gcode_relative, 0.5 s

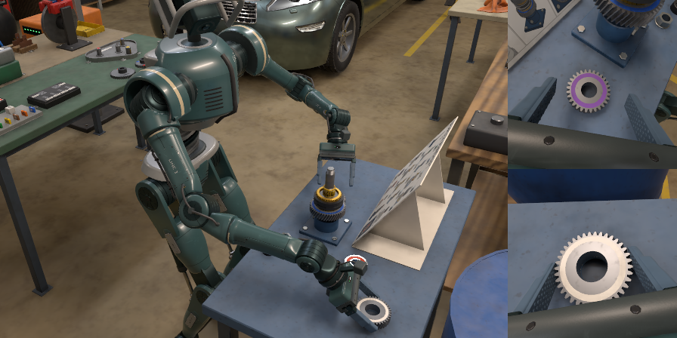R 711 -275 821, 71 20 -68, 27 -96 0, 87. L 441 133 864, 27 -64 -72, -92 -39 0, 88. Base. Camera 894 -1123 1756, -43 72 -54, 86 51 -1

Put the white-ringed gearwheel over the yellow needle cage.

T1 G91 G1 X-3.7 Y4.3 Z32.0 A-0.2 B0.1 C1.0 S76.4
